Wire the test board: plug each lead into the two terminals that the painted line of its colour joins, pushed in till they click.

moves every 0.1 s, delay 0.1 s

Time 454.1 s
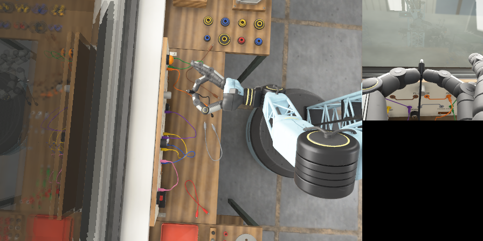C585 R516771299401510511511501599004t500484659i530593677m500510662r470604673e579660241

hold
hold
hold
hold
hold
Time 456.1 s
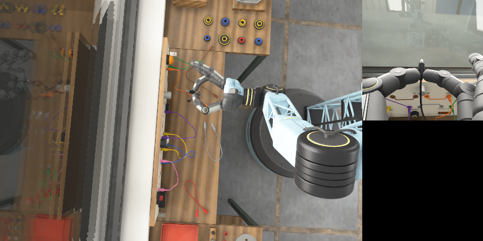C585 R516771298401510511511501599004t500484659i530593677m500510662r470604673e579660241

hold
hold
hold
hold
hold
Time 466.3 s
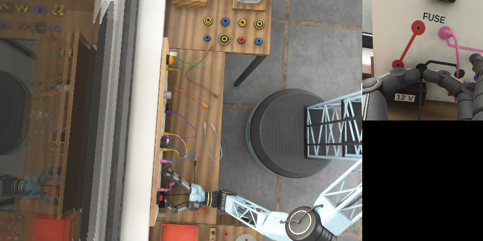C585 R488846196401495510511487599003t500484659i530595677m500510662r470607671e606744185

R488498504
R489498503
hold
R493500503e500504502
hold
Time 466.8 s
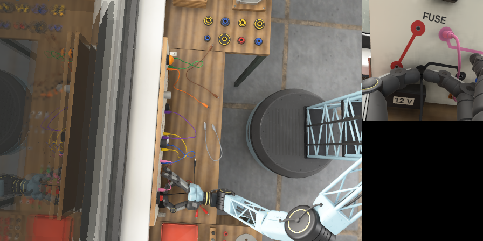C585 R486845196401495510510486599004t500484659i530595677m500510662r470607671e605745185

R493500502
Rm500468475
R496500501t500516490i500508496m500476482r500505496
R499500500t500505495i500517491m500492492r500509493
R500500500t500498499i500528482m500505498r500517486
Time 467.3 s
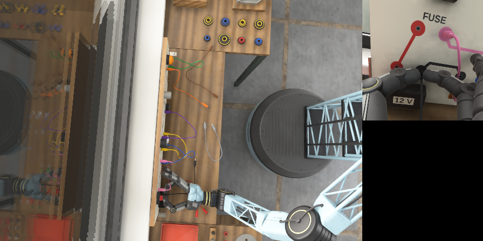C585 R486845196401495510510486598003t500484659i530598675m500510662r470607671e606745185

R501500501t500503499m500501498r500518486
R506498501500501498500t500500499i500512491m500504499
R510497500499501494500t500496499i500505495m500507500
R511496499499502489500t500491500m500510500
R509495499498502485500t500491500r500501499
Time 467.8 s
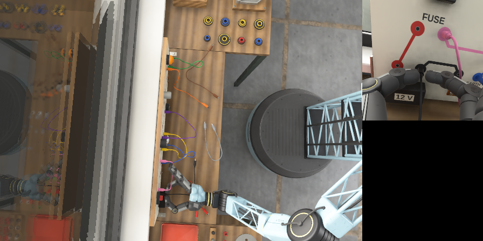C585 R489845196401501511511486598011t500482658i530623659m500516659r470624658e606741184

R507495499498502483500t500495500
R507495500498503482500i500501499e494453498
R507495500498503482500
R508495499498503482500r500502498
R508495499498503482500
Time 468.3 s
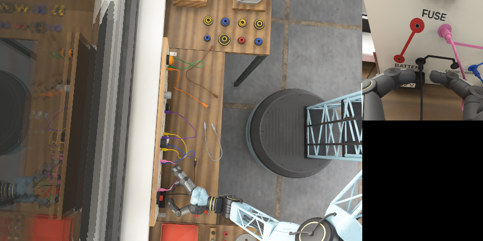C585 R493843195406531514511486598024t500475657i530624657m500522660r470623659e604718182

R507495499498503482500
R506495499498502485500
R504496500499501489500r500503497e497476506
R502499500499501493500e500487502
hold
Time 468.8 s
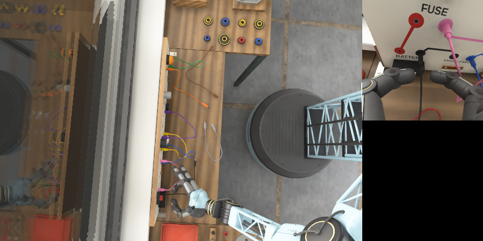C585 R497842195417554516511486598024t500475658i530624657m500522660r470623659e600699186

R500500500
hold
hold
R508494499
R520486496
R533478493
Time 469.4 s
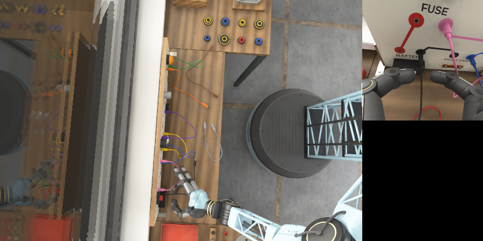C585 R497842195418555517511486598024t500475658i530624657m500522660r470622659e601697186

R541473492500502500500
R537480498500508499500
R527492504500514499500e518491487
R518503510500518498500
R514507511500519498500
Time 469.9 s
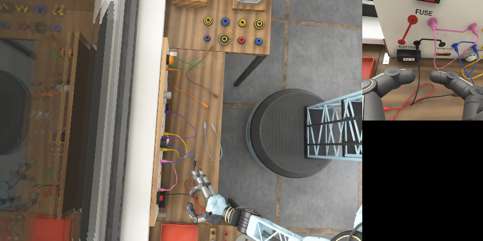C585 R515832194421556524520487597024t500475658i530625657m500522660r470622659e610685181

R512508512500519498500
R512509512499520498500
R512509511499520498500
R511508512499519498500
R511508512499519498500
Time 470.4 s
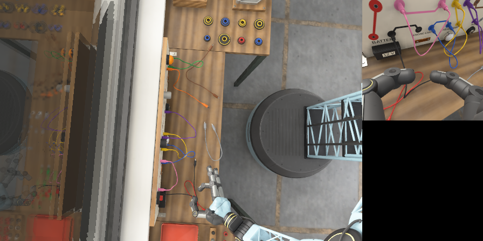C585 R523836200435559548552487585024t500475658i530625657m500522660r470622659e606687183

R511508512498519499500
R512508511498519499500
R511508512499518499500
R511508512499518498500e487510512
R512508512498519498500
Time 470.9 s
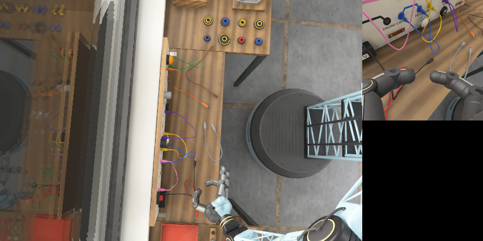C585 R529840206456561566577488563024t500475658i530625657m500522660r470622659e598692189

R512507511498519499500
R511507512498519500500
R511508511498518500500
R511508511498518499500
R508510512498518499500
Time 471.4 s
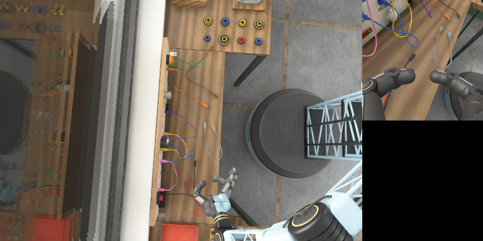C585 R536844212481565574593489534024t500475658i530625657m500522660r470622659e591698196

R503513514498518500500
R490520514498514500500
R473527513499507500500
R466528511
R470523509500500500500e495538508
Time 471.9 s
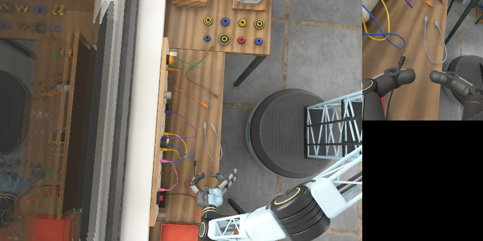C585 R533853219501567574599489509024t500475658i530625657m500522660r470622659e583710206

R481514505
R491506502
hold
hold
R500500501500500500500
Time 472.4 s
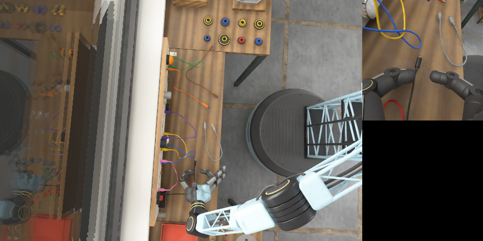C585 R524860221501567574599489508024t500475658i530625657m500522660r470622659e581722209

R499504507500503500500
R497509513499506500500
R495512516499506501500
R495513514499506501500
R498513509
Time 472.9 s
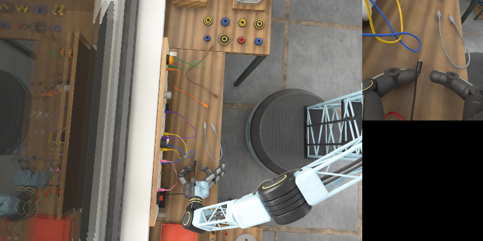C585 R523863226506567574599489502024t500475658i530625657m500522660r470622659e579725213

R499511504499502500500
hold
R501503501t500499501r500502498
Rt500502501m500497500
Rt500504501m500495500
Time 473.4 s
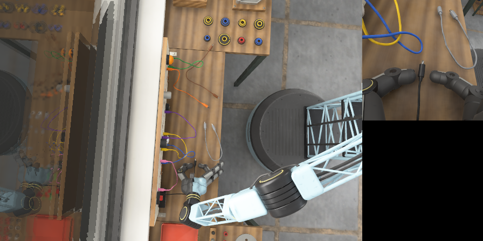C585 R522867228508568573599490498023t500476657i530625657m500522660r470623659e578730215

hold
Rm500495500
Rt500503501m500495500
hold
Rt500503501m500495500
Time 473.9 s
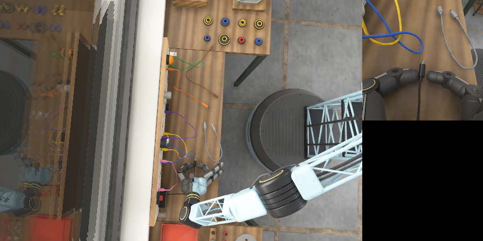C585 R522867228508568573599490498013t500480657i530625657m500516660r470623659e578730215

Rt500503500m500495500
Rt500503500
Rt500504500m500495500
Rt500502499i500499501m500496497
Rt500508495i500496504m500485490r500499501
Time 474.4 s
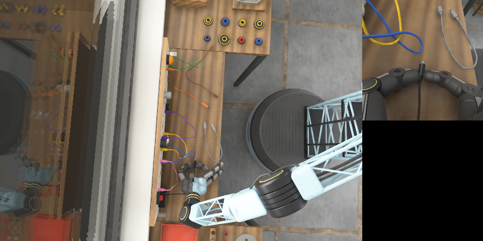C585 R522867228508568573599490498005t500483657i530625657m500511660r470623659e578730215

Rt500515491i500493505m500475482r500495504
Rt500517489i500492506m500472479r500491507
R503498501t500518489i500492506m500471479r500491507
R506490501i500492505
R508484500i500492505r500492506
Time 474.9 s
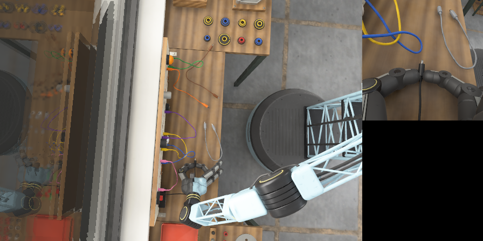C585 R523867228509568572599489498004t500483657i530616663m500510660r470619662e578729215

R509482499t500517489i500492505m500473480r500492505
R508487499t500514491i500492505m500477484r500492505
R504493500t500511494i500492505m500482488r500492505
Rt500509495i500492504m500485491r500492505
Ri500493504r500492505
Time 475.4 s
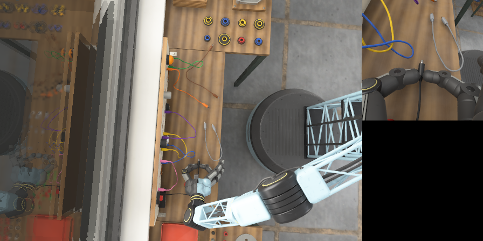C585 R527860228508568573599490499004t500483658i530604671m500510661r470607670e578719214

Ri500494503r500493504
R500499500501499500500
R501496498501494500500i500496503r500498501
R502492496500489501500e508481484
R503489494500485501500
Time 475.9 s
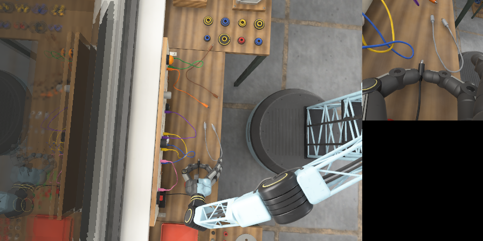C585 R527860228506567574599489502004t500483658i530596675m500510661r470598675e578718213

R504488494500484501500i500499500m500484490
R503488494500483501500i500499500m500485490r500499500
R502487494500483501500m500485491
R503487493500483501500
R503488494500483501500r500498500
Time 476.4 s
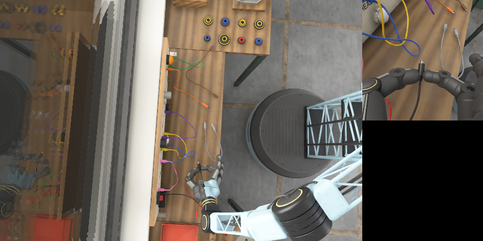C585 R527853224483567572595491530004t500483658i530594677m500510661r470597676e585705203

R502488494500483501500
R503488494500483501500
R502488494500484501500e522481478
R500488494500484501500e522483479
R497490495500484501500
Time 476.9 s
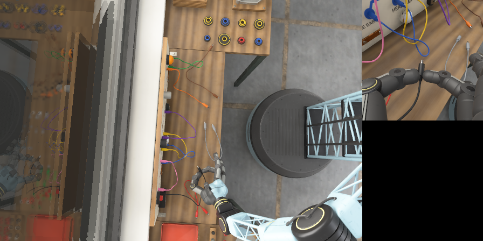C585 R528847221461567563581493558004t500483658i530594677m500510661r470595676e594693194

R493491496500484501500
R490494496500484501500i500501500m500484490r500500501
R488494495499484501500m500485490
R488494496499485500500t500511494m500483488
R487493496499485500500t500513493m500480486r500499500
